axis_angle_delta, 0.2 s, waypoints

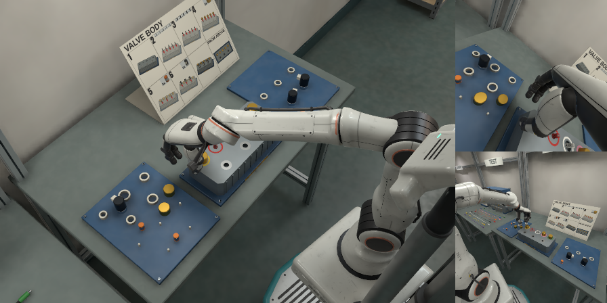R 557 283 107, 1 -1 -100, 97 23 1, 50, tips 21 31 177, 34 102 178, 9 102 178, -14 57 94, -30 56 84. Base. Camera -111 679 1224, 45 -38 -81, -64 -77 0

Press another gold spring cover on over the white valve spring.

position: 0.4 4.4 -2.2; rotation: 0.23 0.11 0.97 2.1; gripper: 4.9; thumb: 0.0 0.1 0.0; index: 0.0 -0.1 0.0; middle: 0.0 0.0 0.0; ring: 0.0 0.1 -0.1; little: 0.1 -0.1 0.1
base: 0.0 0.0 0.0
